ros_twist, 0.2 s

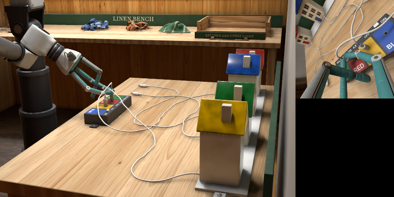R 358 -141 74, 76 19 -62, -61 -11 -78, 32, tips 0 53 154, 7 0 197, -8 0 198. Base. Camera 772 -1352 446, -22 93 -30, 97 22 -3

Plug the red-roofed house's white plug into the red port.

twist: {linear: {x: -0.006, y: -0.004, z: -0.020}, angular: {x: 0.00, y: 0.00, z: 0.00}}
gripper: {position: 0.029}
thumb: {thumb_x: 0.000, thumb_y: 0.000, thumb_z: 0.000}
index: {index_x: 0.007, index_y: 0.011, index_z: 0.004}
middle: {middle_x: -0.020, middle_y: 0.010, middle_z: 0.007}
cmd_vel: {linear: {x: 0.000, y: 0.000}, angular: {z: 0.00}}
